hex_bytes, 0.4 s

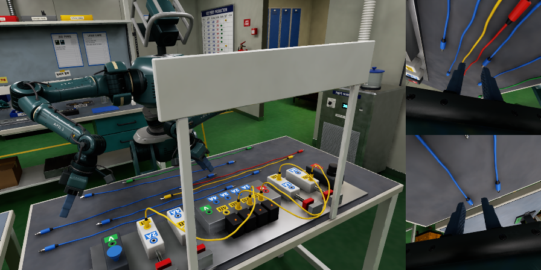R -424 462 624, -43 85 -29, 35 -14 -93, 30. L -5 462 852, 49 84 23, -63 16 76, 30. Base. Camera 530, -2 36 93, 100 4 0

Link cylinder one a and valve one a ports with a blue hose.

72C72C9897F659457BB9D86597989B7F25B7AB0B93800800800
